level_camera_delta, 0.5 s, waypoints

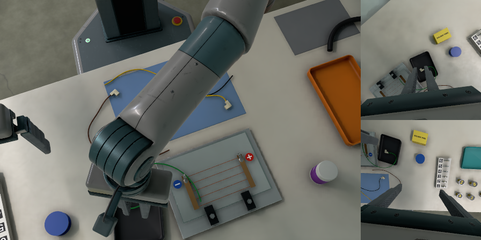R -315 672 174, 0 100 0, -97 0 -25, 128. L -79 730 83, -3 98 -17, -99 0 16, 24. Camera 866, 1 94 34, 100 -1 0

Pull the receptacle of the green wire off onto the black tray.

done
